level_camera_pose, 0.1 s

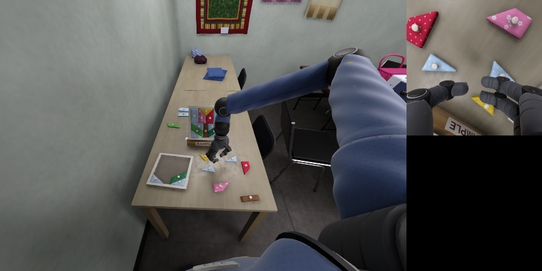R 91 740 578, -1 100 0, -86 -1 -51, 20, tips 0 -22 159, 15 21 160, -15 21 160. Base. Head -17 43. Camera 807, 0 69 72, 100 0 0
R523685394499600500414499449020t500500500i500500500m500500500 B500500500 E500500

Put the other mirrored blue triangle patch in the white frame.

R535685399500600500421500439020
